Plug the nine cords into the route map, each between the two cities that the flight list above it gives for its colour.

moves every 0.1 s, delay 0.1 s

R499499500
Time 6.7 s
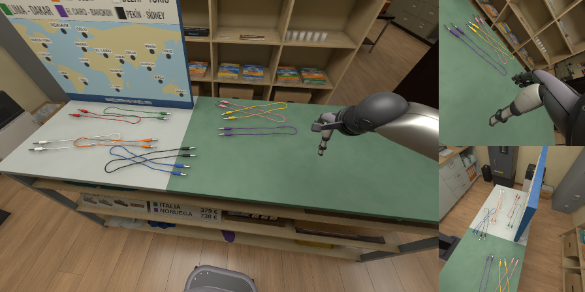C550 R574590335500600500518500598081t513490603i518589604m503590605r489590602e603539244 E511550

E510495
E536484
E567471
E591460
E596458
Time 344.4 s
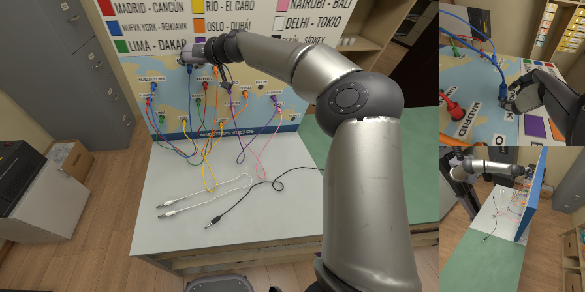C548 R479559390474563574404474489015t513520604i513560605m505536563r491534555e547532298 E494549

R499505482
R498503488
R498501493
hold
hold
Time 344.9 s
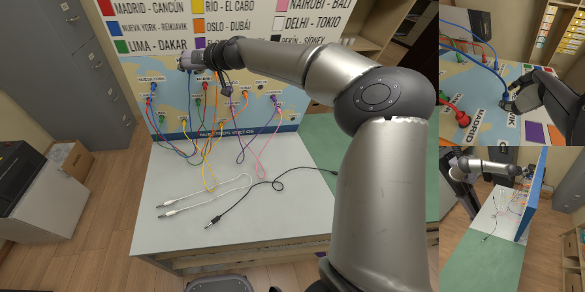C548 R479561385475563574404474489015t513520604i513559605m505536563r491534555e552530295 E494549

hold
R499500501
R499500503
R499500505
R499500505
hold
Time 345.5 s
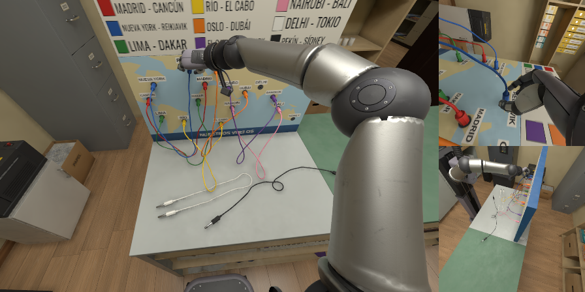C548 R479561387474563574404474489015t513520604i513559605m505536563r491534555e551530296 E494549

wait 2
R499499499
Rt500504501i500495500
hold
Rt500504500i500495500
Rt500505500i500494500
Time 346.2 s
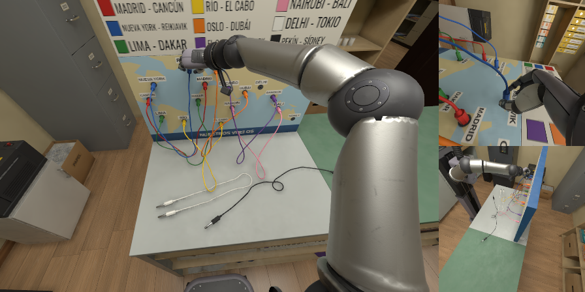C548 R479561387474563574404474489012t513522605i513556606m505536563r491534555e551531296 E494549

Rt500506500i500495500
Ri501494500
Rt500505500i500499500
Rt500506498i501493498m500500499
Rt501511496i502488495m500500497r500500498
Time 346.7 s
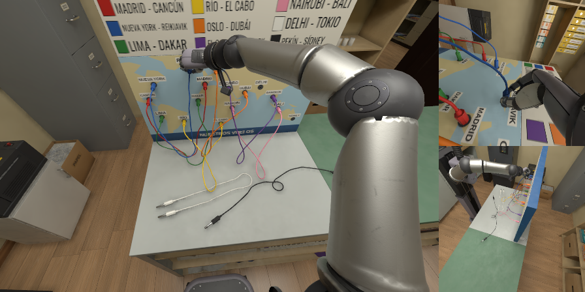C548 R479561387474563574404474489004t513527605i513552606m505536563r491534555e551531296 E494549

Rt501516494i503482493
Ri503484493m501500497r500500497
Ri502484494m501500497
Rr500500498
Rt502516494m500500497r500500498
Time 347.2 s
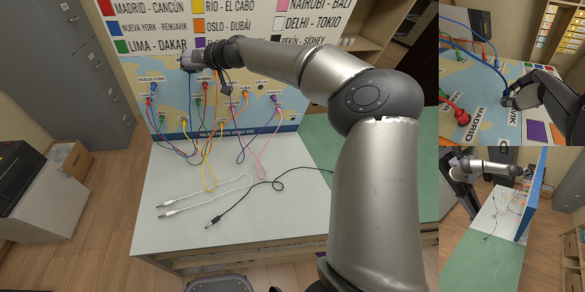C548 R479561387474563574404474489003t513528605i514550605m506536559r491534553e551531296 E494549

hold
Rm500500497r500500498
hold
R499499499t503524490i505476489m500500498r500501498
R499499500t505532483i507468481m500501498r500501498
R499499501t505533483
Rt505533482i507468481r500501498
R500500502
R500501505r500501499
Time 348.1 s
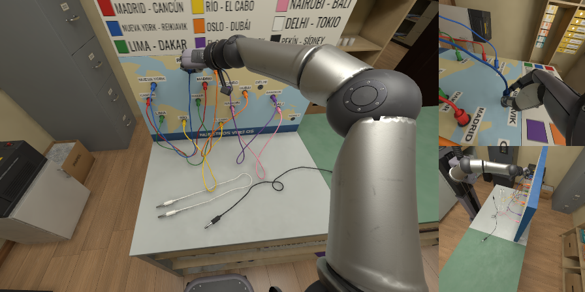C548 R479561388474563574404474489002t513529604i513549605m506538553r491535548e550531297 E494549

R500502508
R500502511
R500503515
R500503519
R500504520
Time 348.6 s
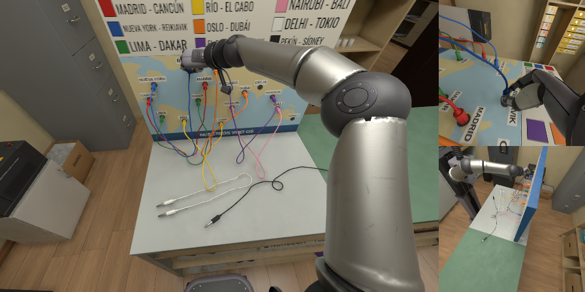C548 R479561390474563573404474488002t515529604i514550605m506538553r491536547e549532299 E494549

R500504518
hold
hold
hold
hold
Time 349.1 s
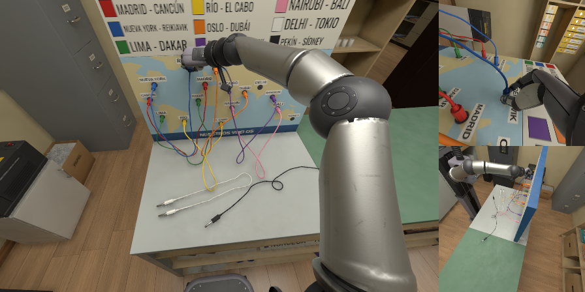C548 R479561393474563573404474488002t515529604i514550605m506538553r491536547e547535301 E494549

R500503505
R500501501
R500500498
R500500496t502525489i505474487
R500499496t501509497i502490497
Rt501499500i500501500
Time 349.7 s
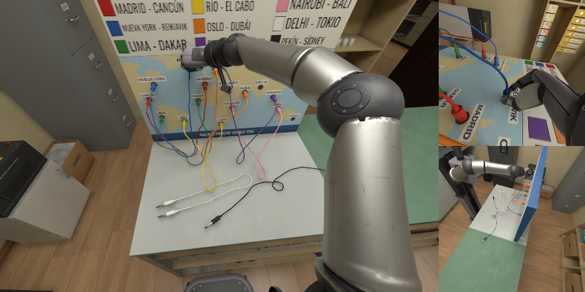C548 R479561390474563574404474489002t514529604i513550606m506538553r491536547e548533298 E494549

Rt501498500i500502500
Rt501497500i500503500
Rt501496500i500503500
Rt499495500i499505499m500500502r500499504
Ri499503499m500499506
